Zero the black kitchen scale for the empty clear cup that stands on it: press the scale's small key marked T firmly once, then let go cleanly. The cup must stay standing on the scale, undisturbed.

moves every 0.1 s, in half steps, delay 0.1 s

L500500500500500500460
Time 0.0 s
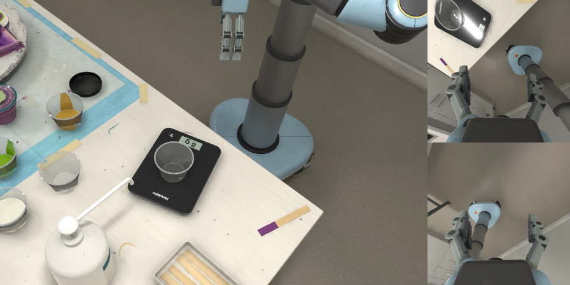C552 R456665596500600500493500600104e532635601 L522656442500600500493500600104e595608411

L491510495499496502460
L477528486498490506460
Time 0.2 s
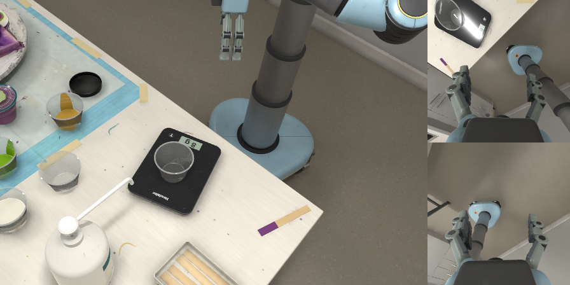C552 R456665596500600500493500600104e532635601 L522656442500600500493500600098e595608411

L462546475495482509460
L450562467494476511460
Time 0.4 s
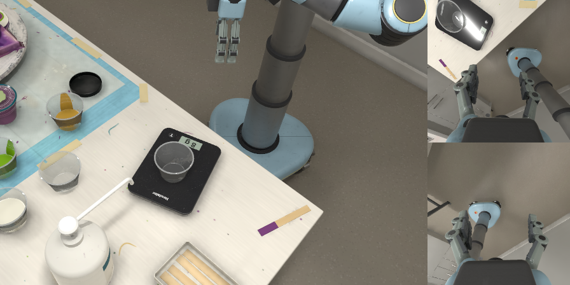C552 R456665596500600500493500600104e532635601 L519660440498600499488500599073e595612413

L444572465494472513460
L444576465491472514460
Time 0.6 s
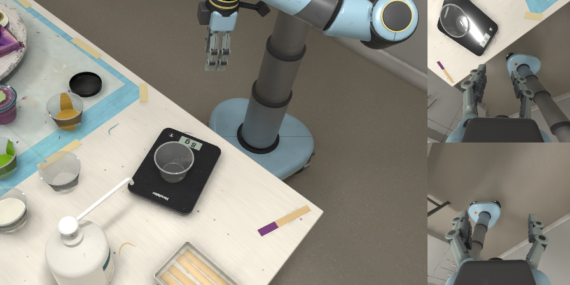C552 R456665596500600500493500600104e532635601 L513667436494600498479501598044e594619419

L446576466491472514463
L448578466491472514500
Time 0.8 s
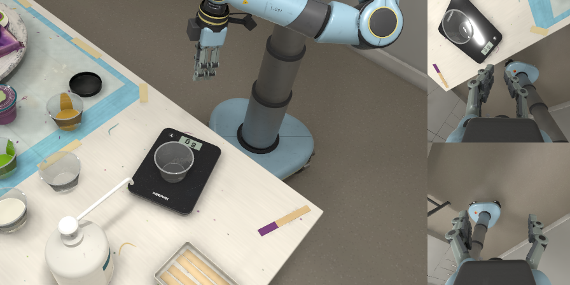C552 R456665596500600500493500600104e532635601 L507675432490599494469502595015e592626426

L450580467491472514500
L453582468491472514500
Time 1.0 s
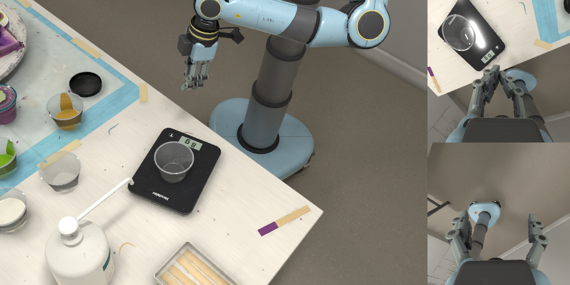C552 R456665596500600500493500600104e532635601 L501683429486599491459503591000e589632432

L457584471491470514500
L462586475491470514500
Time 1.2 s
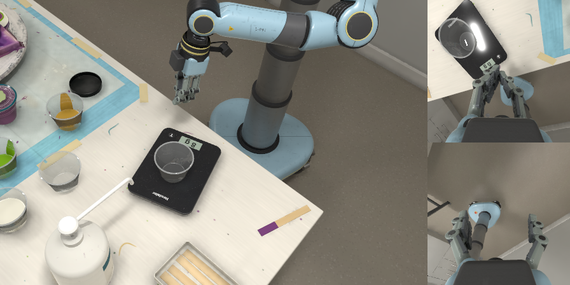C552 R456665596500600500493500600104e532635601 L496692426483598487450503586000e586636438

L470584482493474515500
L477580486493476515500
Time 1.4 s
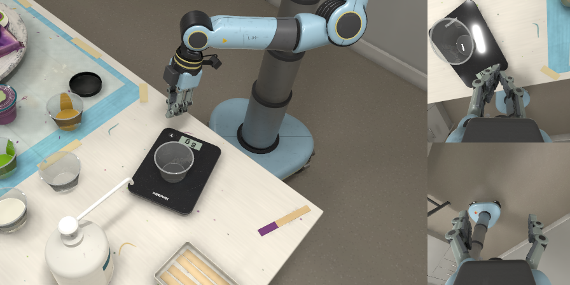C552 R456665596500600500493500600104e532635601 L492701423480597483440502580000e582639443

R502498501 L488568492494480513500
L493550496495484509500
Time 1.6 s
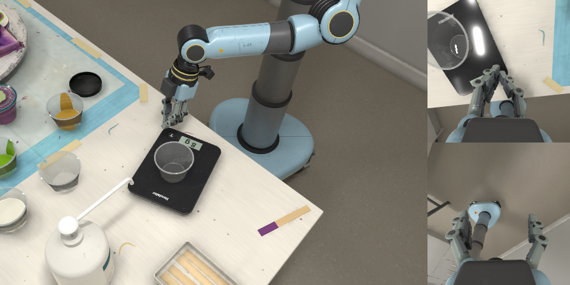C552 R456665596500600500493500600104e532635601 L490710422478595479434501575000e580641447

L499530497496490505500
hold
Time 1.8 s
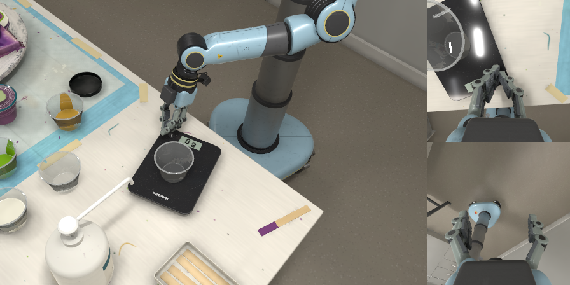C552 R456665596500600500493500600104e532635601 L489714421476594477430500572000e579642450

hold
hold
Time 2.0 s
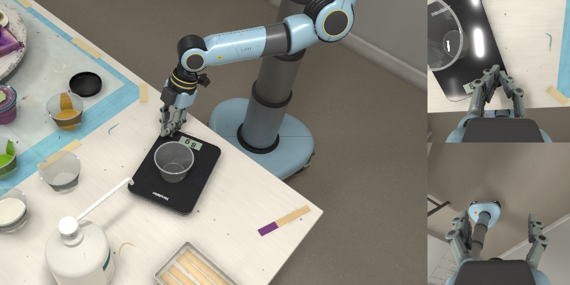C552 R456665596500600500493500600104e532635601 L489715421476594476430500571000e578642451

hold
L501500498
L499504497
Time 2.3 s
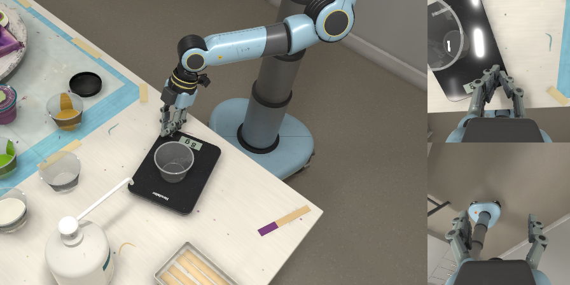C552 R456665596500600500493500600104e532635601 L489715421476594476430500571000e578642451

L497506497
L496508499
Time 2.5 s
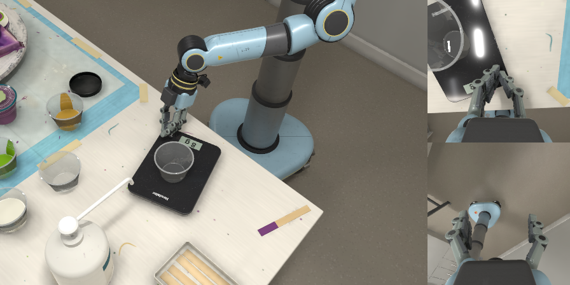C552 R456665596500600500493500600104e532635601 L489716421476594476430500571000e578642451

L498506499
L500508500
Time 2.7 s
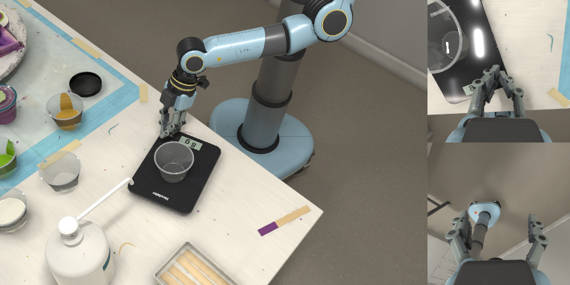C552 R456665596500600500493500600104e532635601 L488717421476594476430500571000e577642451

L500508500
L500506500
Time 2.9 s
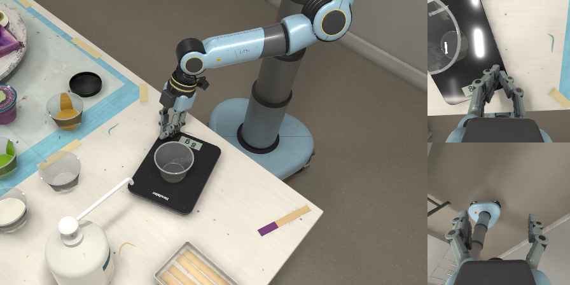C552 R456665596500600500493500600104e532635601 L488717421476594476430500571000e577642452

L500506500
L502506501
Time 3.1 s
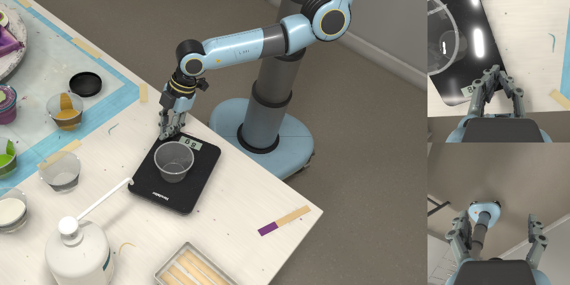C552 R456665596500600500493500600104e532635601 L488718421476594476430500571000e577642452

L502506501
L502508501
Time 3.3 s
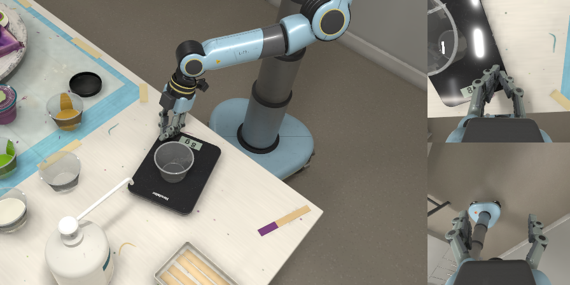C552 R456665596500600500493500600104e532635601 L488719420476594476430500571000e576642452

L500500500
hold
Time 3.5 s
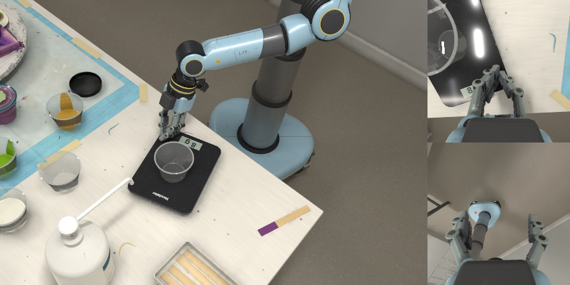C552 R456665596500600500493500600104e532635601 L488719420476594476430500571000e576642452

hold
L502500501
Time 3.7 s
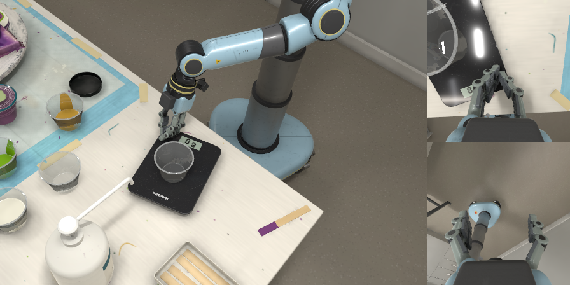C552 R456665596500600500493500600104e532635601 L488719420476594476430500571000e576642452

hold
hold
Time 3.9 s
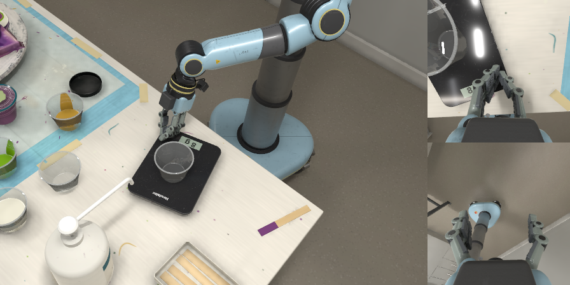C552 R456665596500600500493500600104e532635601 L488719420476594476430500571000e576642452

L502476501
L502448501
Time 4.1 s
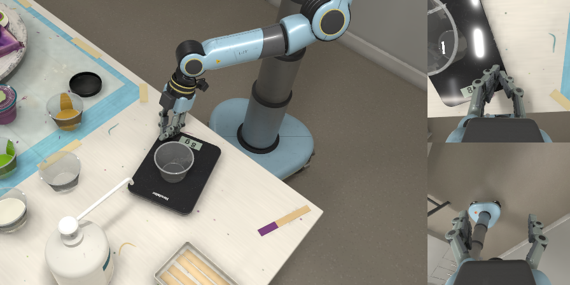C552 R456665596500600500493500600104e532635601 L488719421476594476430500571000e576642452

L501420503
L502406507500500500540
